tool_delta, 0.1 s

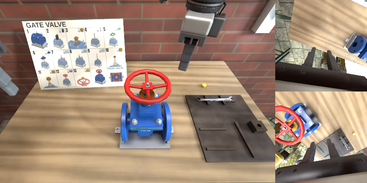R 123 204 285, 0 100 0, 42 0 91, 34. L -284 202 182, 0 100 0, 99 0 17, 33. Base. Head 0 49. Camera 476, 0 75 66, 100 0 0

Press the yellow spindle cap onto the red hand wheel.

R475552530500500549501 L500500500
